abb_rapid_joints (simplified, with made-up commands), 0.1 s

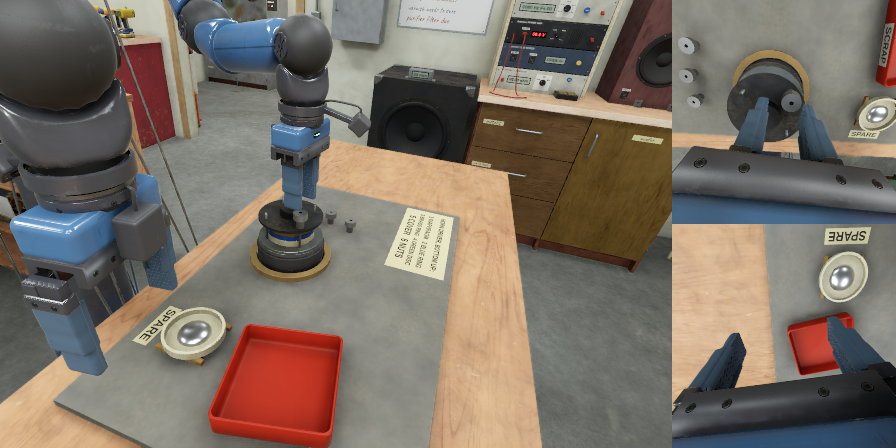R joints 35 16 100 0 -115 -35, 438 -465 1029, 0 0 -100, 0 100 0, 94. L joints -40 38 60 0 -98 -156, 518 -154 1010, 0 0 -100, -27 -96 0, 36. Torso joints 825. Base. Camera 655 -673 1287, -12 84 -52, 98 18 7
T_ROB_R: MoveAbsJ [34.8,15.5,99.9,-0.1,-115.2,-34.8], v10, fine, tool0;
T_ROB_R: g_MoveTo 94.0;
T_ROB_L: MoveAbsJ [-40.2,38.0,60.0,0.0,-97.9,-155.6], v10, fine, tool0;
T_ROB_L: g_MoveTo 36.4;
Set_torso [824.9];
Set_base [0.0,0.0,0.0];

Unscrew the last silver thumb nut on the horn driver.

T_ROB_R: MoveAbsJ [34.7,15.5,100.0,0.0,-115.3,-34.8], v10, fine, tool0;
T_ROB_L: MoveAbsJ [-40.7,39.4,57.6,0.0,-96.7,-167.2], v100, fine, tool0;
Set_base [-0.1,0.0,0.0];
